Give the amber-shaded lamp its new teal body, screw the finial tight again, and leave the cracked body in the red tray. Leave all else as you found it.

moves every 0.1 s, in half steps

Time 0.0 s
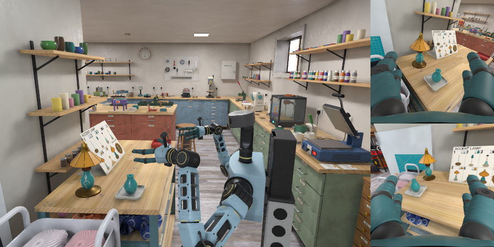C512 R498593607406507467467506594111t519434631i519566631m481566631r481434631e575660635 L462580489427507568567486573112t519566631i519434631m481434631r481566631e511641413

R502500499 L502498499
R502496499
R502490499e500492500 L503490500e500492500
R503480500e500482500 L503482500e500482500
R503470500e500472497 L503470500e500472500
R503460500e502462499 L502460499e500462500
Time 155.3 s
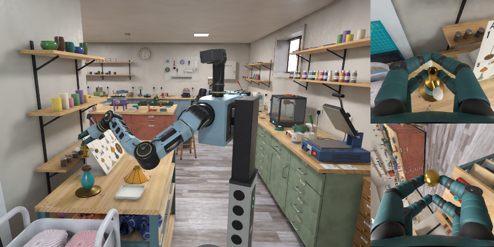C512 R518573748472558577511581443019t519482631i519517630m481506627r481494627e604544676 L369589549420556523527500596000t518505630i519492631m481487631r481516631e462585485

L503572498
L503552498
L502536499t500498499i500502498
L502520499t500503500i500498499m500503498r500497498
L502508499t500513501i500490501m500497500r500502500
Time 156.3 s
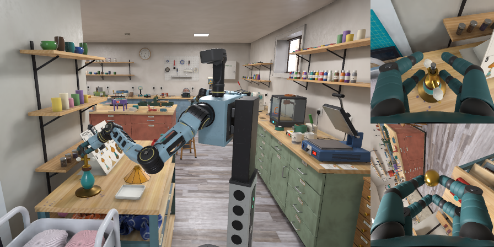C512 R518573748472558577511581443019t519482631i519517630m481506627r481494627e604544676 L369601549420556523527500596027t518522631i519478631m481479631r481521631e465589484

hold
Li500501500
Lt500499500
hold
Li500501500
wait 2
L513494494t500502500i500498500m500498500r500502500
L526488492
L550476484m500498500e516486464
L568468482t500505500i500495500m500494500r500505500
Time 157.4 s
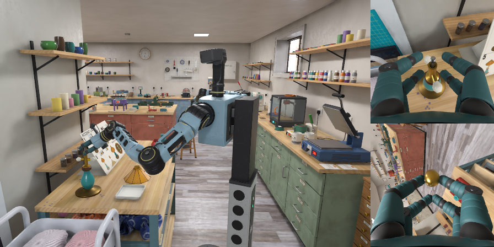C512 R518573748472558577511581443019t519482631i519517630m481506627r481494627e604544676 L374598548420556523527500596030t518523631i519477631m481477631r481523631e467588481

L577474488500504500500t500506500i500494500m500494500r500506500
L576490503499508498500
L576516528499514498500
L579538550499520498500
L585552565499524498500e521520495
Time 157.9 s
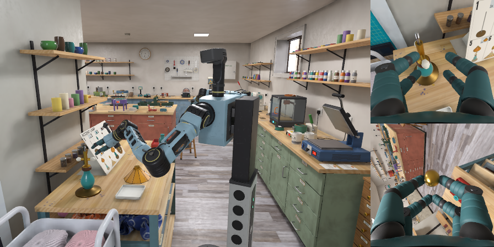C512 R518573748472558577511581443019t519482631i519517630m481506627r481494627e604544676 L390600552423556529535500594042t518529631i519471631m481471631r481529631e472588474

L591558573499526498500e522524499
L593562577500528500500e522528507
L593562577502528499500e522532511
L594562578502528499500e523534516
L593562577500528497500
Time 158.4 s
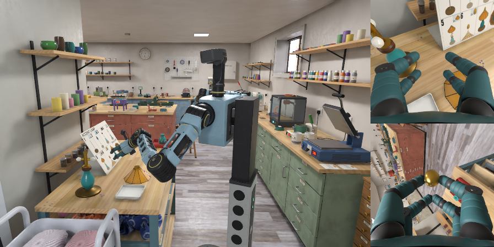C512 R518573748472558577511581443019t519482631i519517630m481506627r481494627e604544677 L409613569430557543552500585042t518529631i519471631m481471631r481529631e477594476

L594562578499528498500
L593562577499528498500
L589558572500528500500
L579552564502524499500e519528523
L562540550502520499500
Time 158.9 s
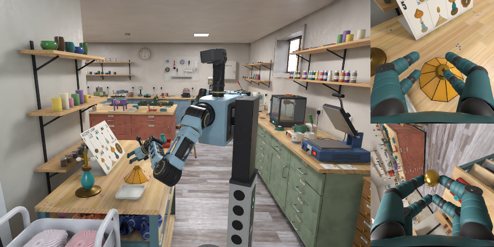C512 R518573748472558577511581443019t519482631i519517630m481506627r481494627e604544677 L427625585439557555567500574042t518529631i519471631m481471631r481529631e482602481

L543528533502514499500
L524516517
hold
hold
hold
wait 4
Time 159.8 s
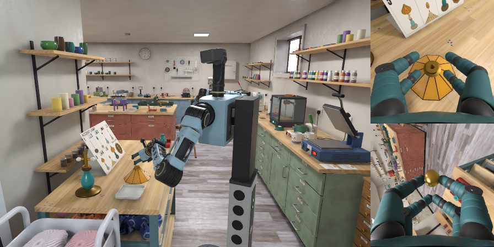C512 R518573748472558577511581443019t519482631i519517630m481506627r481494627e604544677 L431628589442557558571500571042t518529631i519471631m481471631r481529631e483603483

L498500497
hold
hold
L500498497
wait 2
L498506501
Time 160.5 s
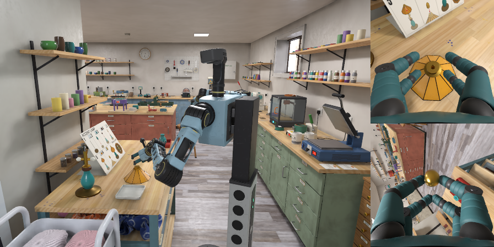C512 R518573748472558577511581443019t519482631i519517630m481506627r481494627e604544677 L431628589442557558571500571042t518529631i519471631m481471631r481529631e483603483

L493516507
L486530515
L481540521
L482538520
L486530515
